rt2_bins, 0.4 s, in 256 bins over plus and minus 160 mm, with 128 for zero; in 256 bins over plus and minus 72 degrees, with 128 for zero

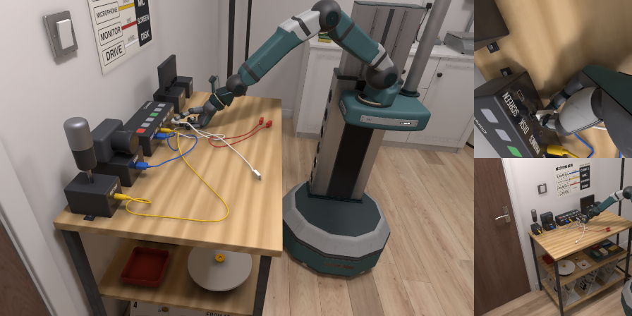R 313 -716 37, 43 -90 -6, -13 0 -99, 0, tips 15 37 125, 16 58 126, 7 45 64. Base. Camera 1243 -420 525, -83 -7 -55, -12 99 5

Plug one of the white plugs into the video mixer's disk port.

0 128 126 128 128 128 128 255 129 133 126 129 124 126 128 128 127 128 128 128
